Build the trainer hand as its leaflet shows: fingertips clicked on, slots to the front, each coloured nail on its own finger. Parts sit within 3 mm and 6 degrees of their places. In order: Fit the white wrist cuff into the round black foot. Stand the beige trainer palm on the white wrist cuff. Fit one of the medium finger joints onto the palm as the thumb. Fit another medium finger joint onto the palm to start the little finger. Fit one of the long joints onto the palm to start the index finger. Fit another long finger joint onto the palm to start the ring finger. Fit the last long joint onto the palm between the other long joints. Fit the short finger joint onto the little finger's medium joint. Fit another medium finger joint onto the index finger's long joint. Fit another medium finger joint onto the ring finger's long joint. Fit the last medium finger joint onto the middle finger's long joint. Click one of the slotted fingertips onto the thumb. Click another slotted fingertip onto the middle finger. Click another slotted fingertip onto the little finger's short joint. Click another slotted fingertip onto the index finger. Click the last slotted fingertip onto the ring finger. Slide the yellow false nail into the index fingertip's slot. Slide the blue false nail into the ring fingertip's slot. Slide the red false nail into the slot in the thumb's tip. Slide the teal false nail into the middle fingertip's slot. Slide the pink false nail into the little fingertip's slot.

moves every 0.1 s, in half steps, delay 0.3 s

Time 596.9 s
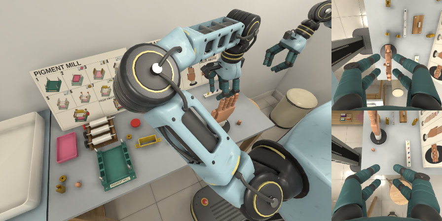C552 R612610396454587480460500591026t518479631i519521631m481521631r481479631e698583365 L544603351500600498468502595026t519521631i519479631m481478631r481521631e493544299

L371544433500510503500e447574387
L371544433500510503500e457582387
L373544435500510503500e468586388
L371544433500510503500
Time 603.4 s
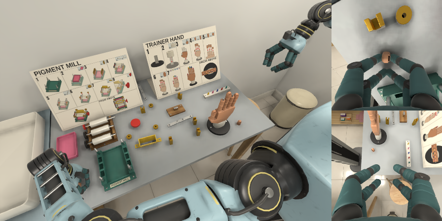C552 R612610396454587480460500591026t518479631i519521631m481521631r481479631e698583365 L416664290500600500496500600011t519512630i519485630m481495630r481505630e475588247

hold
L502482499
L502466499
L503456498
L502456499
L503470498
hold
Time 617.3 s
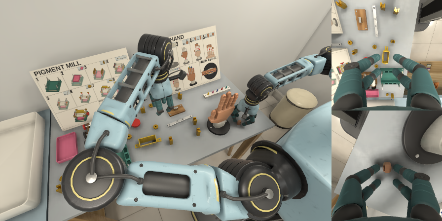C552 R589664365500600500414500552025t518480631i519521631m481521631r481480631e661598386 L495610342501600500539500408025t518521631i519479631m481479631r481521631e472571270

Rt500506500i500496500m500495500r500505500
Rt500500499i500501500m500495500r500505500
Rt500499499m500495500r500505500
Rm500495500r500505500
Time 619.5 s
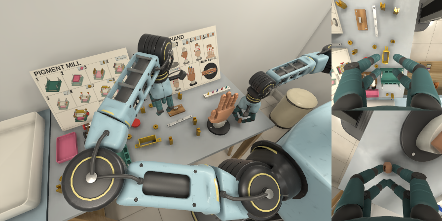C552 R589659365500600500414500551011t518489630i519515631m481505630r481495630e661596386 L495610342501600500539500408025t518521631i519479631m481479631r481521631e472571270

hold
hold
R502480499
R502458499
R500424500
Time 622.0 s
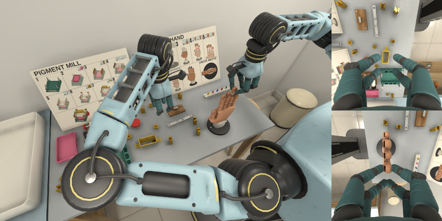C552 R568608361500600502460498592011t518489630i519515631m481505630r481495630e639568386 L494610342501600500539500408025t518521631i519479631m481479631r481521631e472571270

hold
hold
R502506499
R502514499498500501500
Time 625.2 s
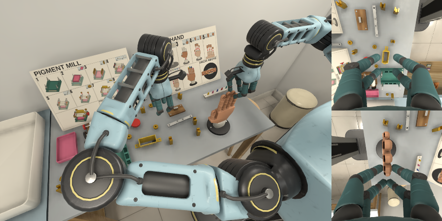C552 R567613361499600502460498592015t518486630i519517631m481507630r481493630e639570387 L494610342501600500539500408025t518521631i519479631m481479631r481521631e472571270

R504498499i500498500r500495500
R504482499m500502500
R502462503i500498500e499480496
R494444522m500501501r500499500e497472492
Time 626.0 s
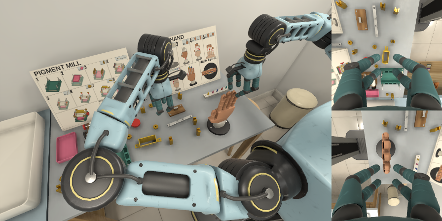C552 R567608362498600502460498592026t518479631i519521631m481520631r481480631e639568386 L494610342501600500539500408025t518521631i519479631m481479631r481521631e472571270

R472590591t500505500i500495500m500495500r500504500
R474604587t500503499i500497499m500496499r500503499
R473610582t500509497i500487495m500487495r500512496
R473610582t500503499i500496499m500496499r500503499
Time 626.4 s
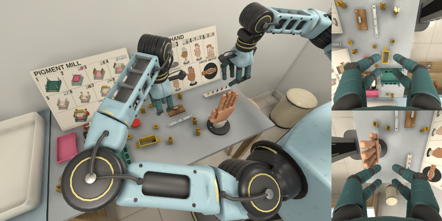C552 R562608374499600501460499592020t518482631i519518631m481518631r481482631e637569386 L494610342501600500539500408025t518521631i519479631m481479631r481521631e472571270

R473612582501498502500t500506498i500490497m500490497r500509497
R473612582t500496501i500506502m500506502r500496502
R473612579i500506502
R477604568501500502500t500495502
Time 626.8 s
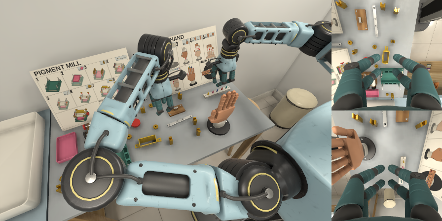C552 R557624388500600500460500592004t518489629i519509629m481509629r481489629e634577387 L494610342501600500539500408025t518521631i519479631m481479631r481521631e472571270

R483594556
R490574536
R496556518
R501534507
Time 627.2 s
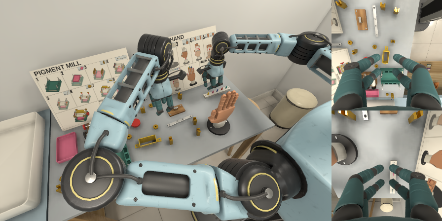C552 R553642401500600499460501592012t518486630i519514630m481514630r481487630e628585386 L494610342501600500539500408025t518521631i519479631m481479631r481521631e472571270

hold
hold
hold
hold
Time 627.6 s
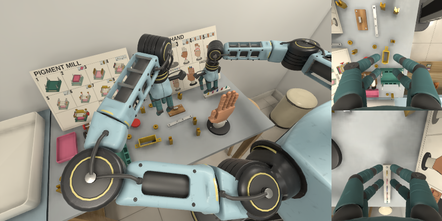C552 R551652406500600499460501592014t518485631i519515631m481515631r481486631e625590385 L494610342501600500539500408025t518521631i519479631m481479631r481521631e472571270

R503514498
R505528496502500499500
R505536496
R503534498
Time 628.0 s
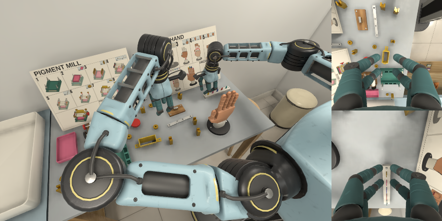C552 R551653406500600500460500592014t518485631i519515631m481515631r481486631e625590385 L494610342501600500539500408025t518521631i519479631m481479631r481521631e472571270

R503524498
hold
hold
Rt500505500i500496500m500496500r500504500
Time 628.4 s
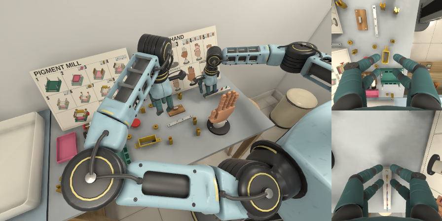C552 R551659406500600500460500592014t518485631i519515631m481515631r481486631e624593385 L494610342501600500539500408025t518521631i519479631m481479631r481521631e472571270

hold
Rt500505500
Rt500505500i500496500m500496500r500504500
Rt500505500i500496501m500496501r500504501
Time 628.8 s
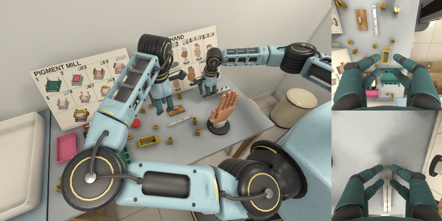C552 R551660406500600500460500592010t518487631i519513631m481513631r481487631e624593385 L494610342501600500539500408025t518521631i519479631m481479631r481521631e472571270

Rt500505500m500496501
Ri500495500m500495500r500504500
Rt500502499i500497498m500497498r500503498
Rt500507496i500488494m500489494r500511494
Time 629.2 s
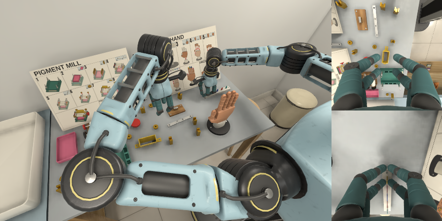C552 R551660406500600500460500592000t518493631i519509631m481509631r481491631e624593385 L494610342501600500539500408025t518521631i519479631m481479631r481521631e472571270

Rt500503498i500496497m500496497r500505497
Rr500504498
hold
hold
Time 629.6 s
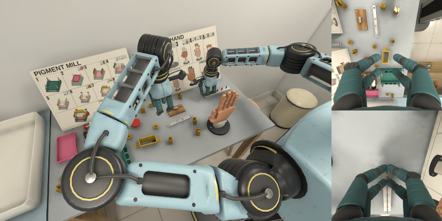C552 R551660406500600500460500592000t518495631i519507631m481507631r481493630e624593385 L494610342501600500539500408025t518521631i519479631m481479631r481521631e472571270

R503490500t500501499
R503482500m500496499
R503474500
R503470498
R503472498i500497499
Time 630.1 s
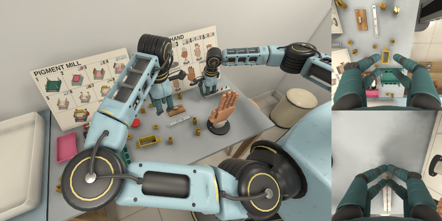C552 R551659406500600500460500592000t518495630i519508630m481508630r481493630e624593385 L494610342501600500539500408025t518521631i519479631m481479631r481521631e472571270

R503476498
R502482499
hold
Rt500503499i500496498
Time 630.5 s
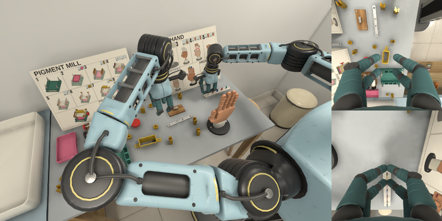C552 R551655406500600500460500592000t518494630i519508630m481508631r481493630e625591385 L494610342501600500539500408025t518521631i519479631m481479631r481521631e472571270

Ri500496498
Ri500496499
hold
R503490498t500502499
R503472495
R504448479
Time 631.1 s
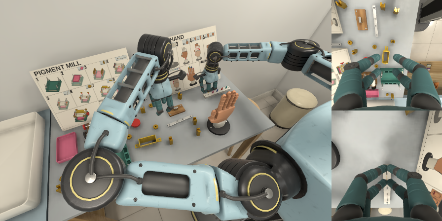C552 R551653406500600500460500592000t518495630i519508630m481508631r481493630e625590385 L494610342501600500539500408025t518521631i519479631m481479631r481521631e472571270

R503426455501500502500i500497498
R501408430
R501400418
R502394409503500500500
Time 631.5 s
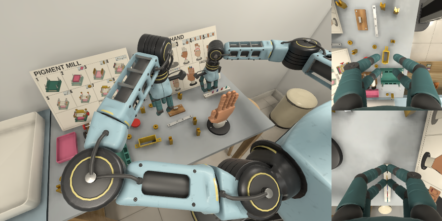C552 R551650405500600500460500592000t518494630i519507631m481508631r481493630e625589385 L494610342501600500539500408025t518521631i519479631m481479631r481521631e472571270

R501392408e499444496
R502392405
R502392405500500500500
R502392405500500500500
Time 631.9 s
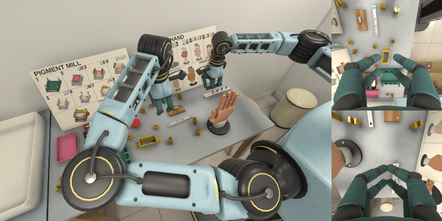C552 R551635393499600502460498592000t518495630i519508630m481508631r481493630e628582386 L494610342501600500539500408025t518521631i519479631m481479631r481521631e472571270

R502392405
R501396400502500499500
R500400396503500500500e474432470
R501420395e477430467
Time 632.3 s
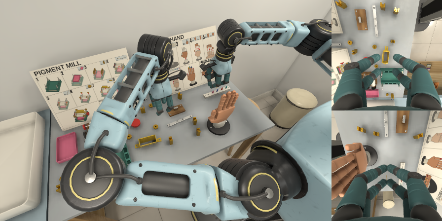C552 R551617378498600503460496592000t518495630i519508630m481508631r481493630e627573385 L494610342501600500539500408025t518521631i519479631m481479631r481521631e472571270

R501450398e477444470
R503482416500500500500
R501508443
R502518470
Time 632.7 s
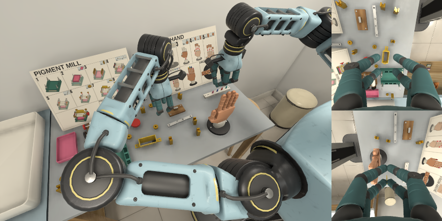C552 R550601362498600505460495591000t518495630i519508630m481508631r481493630e623562381 L494610342501600500539500408025t518521631i519479631m481479631r481521631e472571270

hold
hold
hold
hold
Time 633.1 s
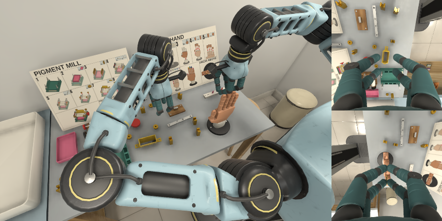C552 R550600352498600505460494591000t518495630i519508630m481508631r481493630e621559378 L494610342501600500539500408025t518521631i519479631m481479631r481521631e472571270

hold
R503508500
R501518502
R500522503500502500500
R500522503
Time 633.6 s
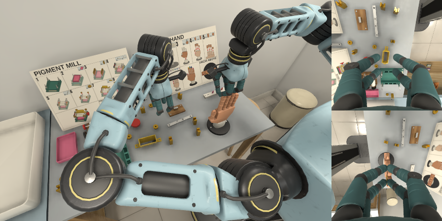C552 R550601351498600505460495591000t518495630i519508630m481508631r481493630e620559378 L494610342501600500539500408025t518521631i519479631m481479631r481521631e472571270

R501518502
R503514500497500500500m500496498
R503512500
R503510500496500498500
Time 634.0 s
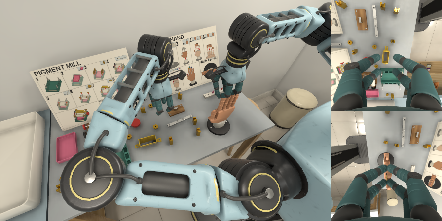C552 R550604352498600505460495592000t518495630i519508630m481508631r481493630e620561379 L494610342501600500539500408025t518521631i519479631m481479631r481521631e472571270

R502506499497500500500
Rt500501500
hold
hold
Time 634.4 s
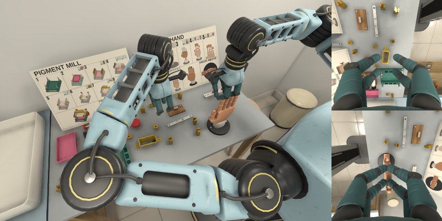C552 R550607352499600504460496592000t518495630i519508630m481508631r481493630e620562379 L494610342501600500539500408025t518521631i519479631m481479631r481521631e472571270

Rt500502499
R503500500
hold
R504500502
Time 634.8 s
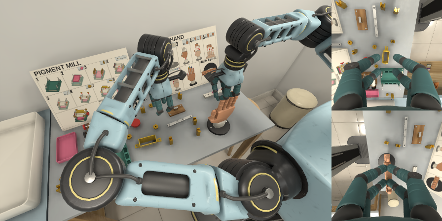C552 R549607352499600503460497592000t518494631i519508630m481508631r481493630e620562379 L494610342501600500539500408025t518521631i519479631m481479631r481521631e472571270

hold
R504500499
hold
hold
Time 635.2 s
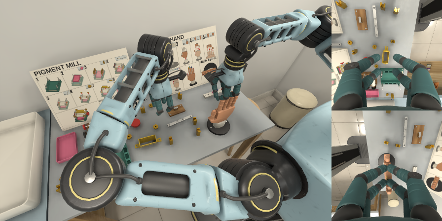C552 R549607352499600503460497592000t518495630i519508630m481508631r481493630e620562379 L494610342501600500539500408025t518521631i519479631m481479631r481521631e472571270

hold
Rm500497499r500503499
Rt500497500i500501500m500501500r500498500
Rt500492501i500506501m500506501r500494501
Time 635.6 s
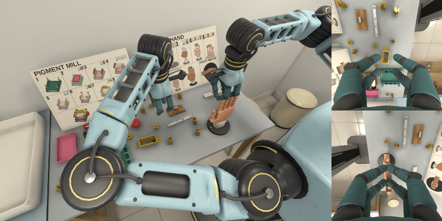C552 R550607352499600503460497592000t518495630i519508630m481508631r481493630e620562380 L494610342501600500539500408025t518521631i519479631m481479631r481521631e472571270

Rt500491501i500507501m500507500r500492500
Rm500506500
hold
hold
hold
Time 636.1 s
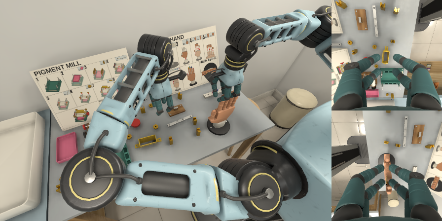C552 R550607352499600503460497592010t518487631i519513631m481513631r481487631e620562380 L494610342501600500539500408025t518521631i519479631m481479631r481521631e472571270

R501498502
R501498507
R500488510
R501470507
R510462525497500505500
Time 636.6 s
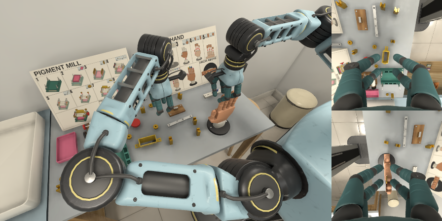C552 R549607352499600503460497592014t518485631i519515631m481515631r481485631e620562380 L494610342501600500539500408025t518521631i519479631m481479631r481521631e472571270

R523468561493500513500
R533496594490500523500
R539536612488500527500
R540568613488500527500
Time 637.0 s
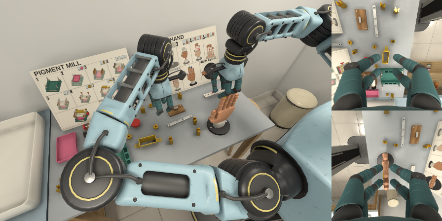C552 R549603355498600502460497592014t518485631i519515631m481515631r481485631e621562379 L494610342501600500539500408025t518521631i519479631m481479631r481521631e472571270

R538586610487500525500
R537594606489498524500
R537598606489500524500
R538600607490500526500
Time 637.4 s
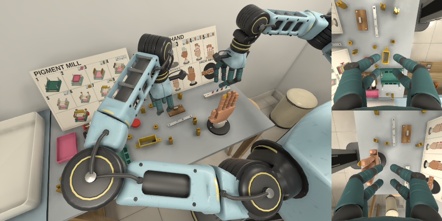C552 R555609373483598495461498592014t518485631i519515631m481515631r481485631e636569386 L495610342501600500539500408025t518521631i519479631m481479631r481521631e472571270

R538600607490500526500
R538600607490500526500
R537600606490500526500e544560491
R535598597490500523500e531552491
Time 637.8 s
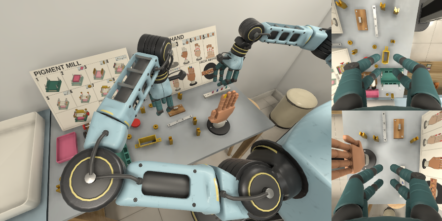C552 R559624390470595487460500592014t518485631i519515631m481515631r481485631e650582389 L494610342501600500539500408025t518521631i519479631m481479631r481521631e472571270

R531592585493500521500
R524580563494500515500
R514564537497502510500
R506544518
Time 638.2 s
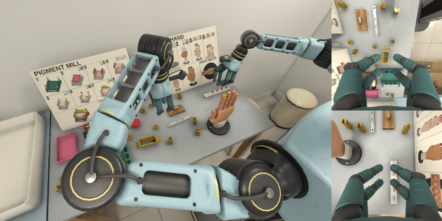C552 R565640406458589481460500591014t518485631i519515631m481515631r481485631e658592387 L495610342501600500539500408025t518521631i519479631m481479631r481521631e472571270

hold
R500508500501500502500
hold
hold
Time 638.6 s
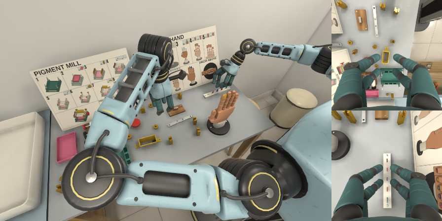C552 R567651413453586479460500592014t518485631i519515631m481515631r481485631e659598386 L495610342501600500539500408025t518521631i519479631m481479631r481521631e472571270

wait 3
R502498496
hold
R500498497
R500498497
hold
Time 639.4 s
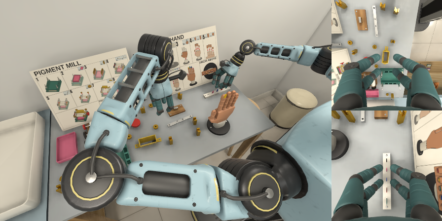C552 R567651413453586479460500592014t518485631i519515631m481515631r481485631e659598386 L495610342501600500539500408025t518521631i519479631m481479631r481521631e472571270

hold
R500512497
R498526497
R498534497
R499534498
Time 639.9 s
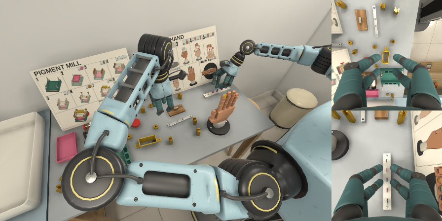C552 R567651413453586480460500592014t518485631i519515631m481515631r481485631e659598386 L495610342501600500539500408025t518521631i519479631m481479631r481521631e472571270

R502524499
hold
hold
Rt500506500i500495500m500495500r500504500
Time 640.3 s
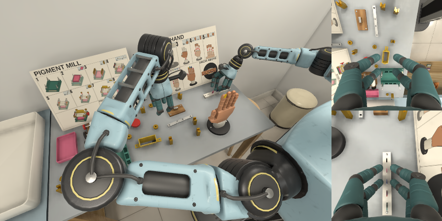C552 R566656413453586479460500592014t518485631i519515631m481515631r481485631e658600386 L495610342501600500539500408025t518521631i519479631m481479631r481521631e472571270

hold
Rt500506500i500495500
Rt500506500i500495500m500495500r500504501
Rt500505500i500495500m500495500r500504500
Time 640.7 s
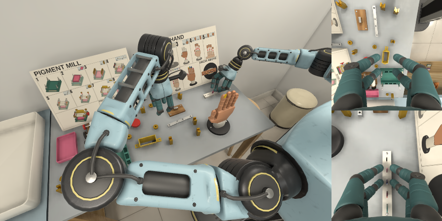C552 R566657413453586479460500592009t518488631i519513631m481513631r481486631e658601386 L495610342501600500539500408025t518521631i519479631m481479631r481521631e472571270

Ri500495500m500495500r500504500
Rm500496500r500505500
Ri500498499m500499500r500501500
Rt500505498i500494497m500495498r500505498
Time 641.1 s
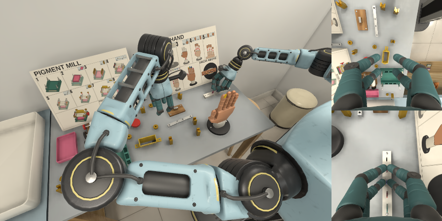C552 R566657413453586479460500592000t518494632i519508632m481508631r481490631e658601386 L495610342501600500539500408025t518521631i519479631m481479631r481521631e472571270

Rm500495497
Rt500506497i500493497m500494497
Rt500505498r500505498
Rm500495498
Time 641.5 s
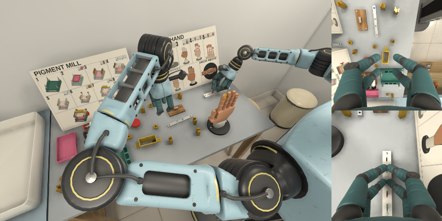C552 R566657413453586479460500592000t518495632i519507631m481507631r481492631e658601386 L495610342501600500539500408025t518521631i519479631m481479631r481521631e472571270

R502494499
R502486499i500494497
R502478499t500504498
R502472499
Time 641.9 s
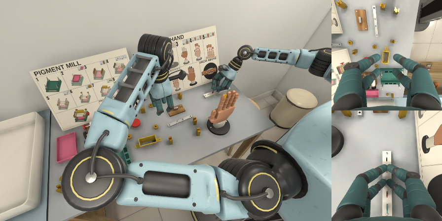C552 R566657413453586479460500592000t518495632i519507631m481506631r481492631e658601386 L495610342501600500539500408025t518521631i519479631m481479631r481521631e472571270

R502470499
R502472499t500503498i500495498
R502478499
hold
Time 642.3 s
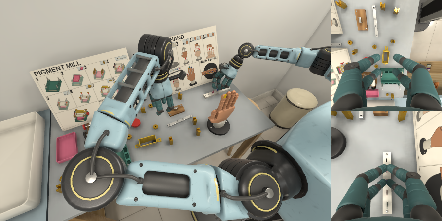C552 R566654413453586480460500592000t518495631i519507631m481506631r481492631e659600386 L495610342501600500539500408025t518521631i519479631m481479631r481521631e472571270

hold
hold
hold
R501482494t500503499
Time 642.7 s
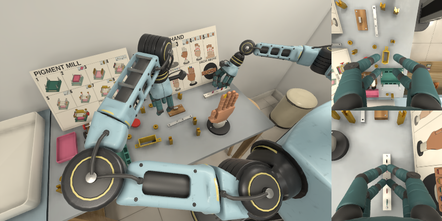C552 R566651413453586480460500592000t518495631i519507631m481506631r481492631e659598386 L495610342501600500539500408025t518521631i519479631m481479631r481521631e472571270

R500462487i500496498
R501438466
R500420442
R500408422
R498402410503500500500t500502499i500496498
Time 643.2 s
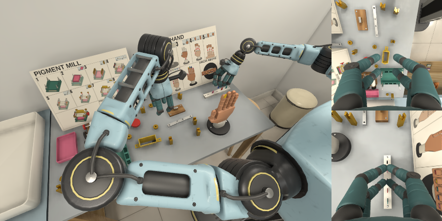C552 R566648412452586480460500592000t518495631i519507631m481506631r481492631e660598386 L495610342501600500539500408025t518521631i519479631m481479631r481521631e472571270

R499400404e522454498
R499400402e514456499
R501400400501498502500e512460499
R499400402e504460499
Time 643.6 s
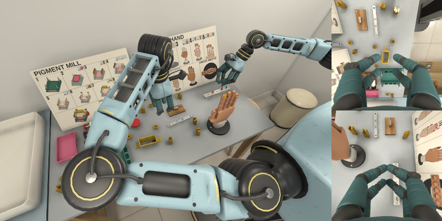C552 R566633400452586481460498592000t518495631i519507631m481506631r481492631e664593386 L495610342501600500539500408025t518521631i519479631m481479631r481521631e472571270

R499400402
R498400400500500500500
R498400400501500502500
R499404402
